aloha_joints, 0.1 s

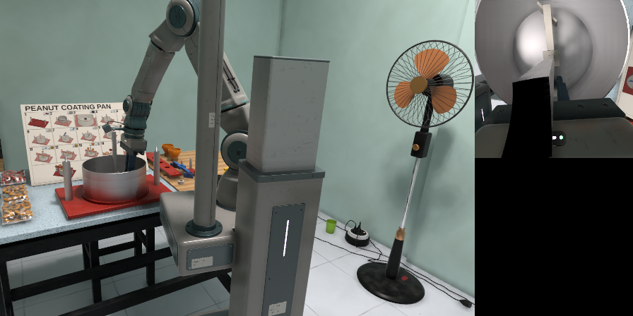R joints -51 24 -13 124 23 32 -85, 363 293 84, -3 13 -99, 97 25 0, 11. Torso joints 402. Base. Camera -785 360 489, 89 -36 -29, -35 -93 7
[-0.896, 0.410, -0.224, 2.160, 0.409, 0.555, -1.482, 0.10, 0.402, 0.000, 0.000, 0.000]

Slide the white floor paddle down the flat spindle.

[-0.870, 0.445, -0.196, 2.172, 0.436, 0.507, -1.513, 0.00, 0.402, 0.000, 0.000, 0.000]
